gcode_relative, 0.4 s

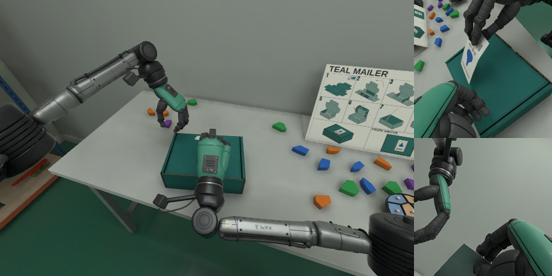R 493 61 176, 91 3 -42, 42 1 91, 0, tips 15 41 124, 23 53 125, 5 51 125, -10 42 56, -22 41 51. L 565 204 155, -8 26 -96, 5 96 26, 31, tips 15 -24 124, 21 -69 125, 4 -70 125, -13 -70 122, -27 -72 109. Base. Head 8 36. Camera 142 13 519, 72 11 -69, 14 -99 -2

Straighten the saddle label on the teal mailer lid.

T1 G91 G1 X-0.3 Y0.0 Z-0.5
T2 G91 G1 X0.6 Y0.0 Z-0.6 A0.0 B0.0 C0.0 S30.3
